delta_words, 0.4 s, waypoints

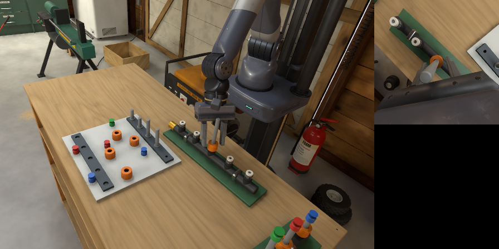R 128 503 591, 7 94 -33, -98 1 -19, 46. Base. Camera 577, 6 60 80, 100 -10 0

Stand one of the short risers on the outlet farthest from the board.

R left 7 up 101 away 3 tipaway 1 ccw 1 B500500500
